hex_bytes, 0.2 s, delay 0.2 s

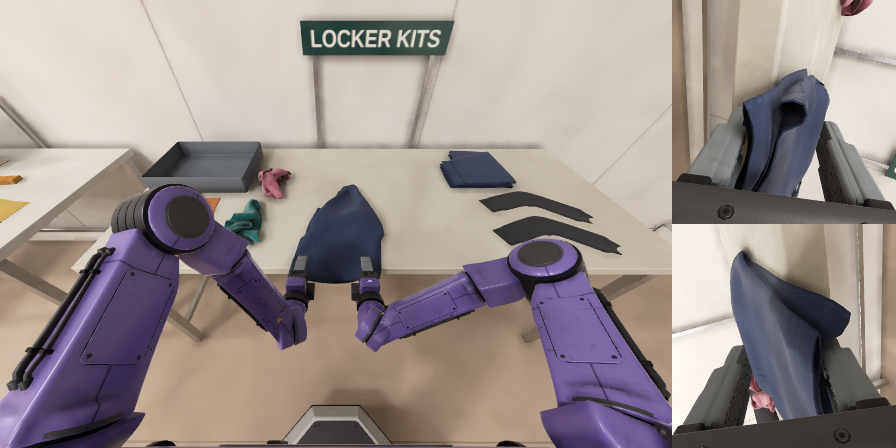R 89 595 385, 1 31 95, -1 95 -31, 57. L -101 595 389, 2 30 95, 1 -95 30, 57. Base. Head 0 46. Camera 1432, 0 72 70, 100 0 0

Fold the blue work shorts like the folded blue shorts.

8017EC7F38008008007E57FF80F7E88008008007D3800800800800800
